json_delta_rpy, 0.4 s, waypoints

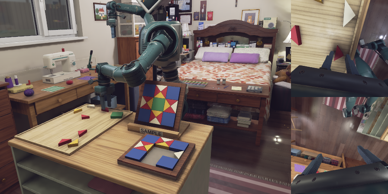R 343 -330 380, 0 0 -100, 0 100 0, 110. L 359 229 35, 0 1 -100, -58 -81 -1, 37. Base. Camera 181 1415 461, -3 -95 -31, -100 4 -3

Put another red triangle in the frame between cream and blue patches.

{"right": {"position": {"x": 0.3, "y": -0.1, "z": 0.2}}, "left": {"position": {"x": -0.1, "y": 0.5, "z": -6.7}, "rotation": {"roll": 0.0, "pitch": 0.0, "yaw": -0.5}, "grip": 0.19}}
